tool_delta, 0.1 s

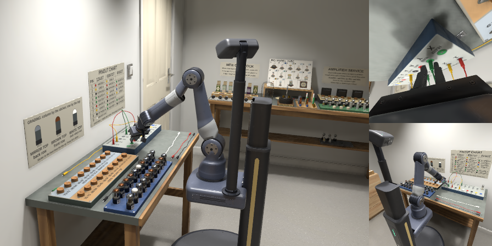R -271 688 1889, -40 74 55, -80 1 -60, 20. Base. Camera 767, 1 29 96, 100 -3 0

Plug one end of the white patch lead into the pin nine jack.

R500499484501504487504
